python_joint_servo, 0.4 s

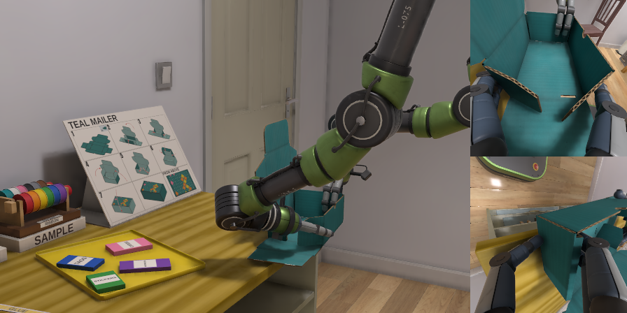R joints -1 -1 84 -4 -79 -102, 448 -138 30, -9 58 -81, -23 78 58, 18, tips 0 -17 144, 12 19 146, -12 17 146. L joints 10 10 49 51 -110 -29, 431 71 39, 20 -89 -42, -98 -21 -1, 126, tips 0 81 142, 12 -81 143, -12 -79 144. Torso joints 801. Base. Camera -248 1217 478, 59 -78 -20, -80 -60 1
right.servo_j([-0.024, -0.010, 1.472, -0.063, -1.385, -1.773])
right.gripper.move(0.018)
right.move_thumb(0.000, -0.017, 0.144)
right.move_index(0.012, 0.019, 0.146)
right.move_middle(-0.012, 0.017, 0.146)
left.servo_j([0.166, 0.179, 0.858, 0.888, -1.929, -0.510])
left.gripper.move(0.126)
left.move_thumb(0.000, 0.081, 0.142)
left.move_index(0.012, -0.081, 0.143)
left.move_middle(-0.012, -0.079, 0.144)
torso.move(0.801)
base.move(0.000, 0.000, 0.000)

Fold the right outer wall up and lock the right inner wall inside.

right.servo_j([-0.027, -0.005, 1.445, -0.063, -1.364, -1.770])
right.gripper.move(0.000)
right.move_thumb(0.000, 0.001, 0.136)
right.move_index(0.012, 0.003, 0.140)
right.move_middle(-0.012, 0.002, 0.140)
left.servo_j([0.165, 0.177, 0.858, 0.887, -1.927, -0.511])
left.move_thumb(0.000, 0.079, 0.144)
left.move_index(0.012, -0.076, 0.146)
